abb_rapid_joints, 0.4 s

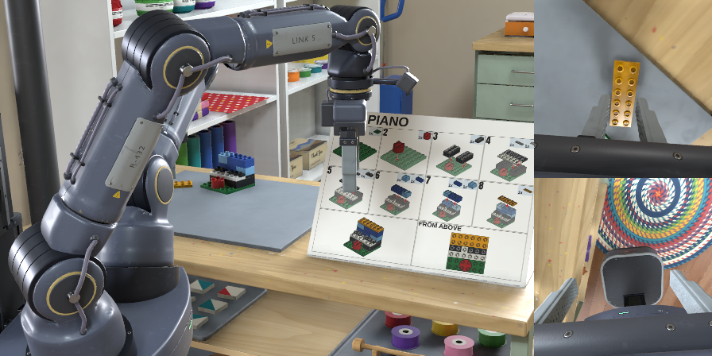R joints -36 39 5 65 -18 90 43, 440 40 257, 0 0 -100, 0 -100 0, 110. L joints 77 41 -48 55 37 76 80, -32 768 48, 0 0 -100, -25 97 0, 30. Torso joints 430. Base. Camera 494 -1295 642, -13 95 -28, 99 13 -3
T_ROB_R: MoveAbsJ [-36.5,38.8,4.9,64.9,-17.6,90.5,42.9], vmax, fine, tool0;
T_ROB_R: g_MoveTo 110.0;
T_ROB_L: MoveAbsJ [76.5,41.2,-48.2,54.9,37.1,75.6,79.5], vmax, fine, tool0;
T_ROB_L: g_MoveTo 30.5;
Set_torso [430.1];
Set_base [0.0,0.0,0.0];

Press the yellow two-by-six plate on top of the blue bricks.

T_ROB_L: MoveAbsJ [76.6,42.4,-47.6,55.6,37.6,73.8,78.8], vmax, fine, tool0;
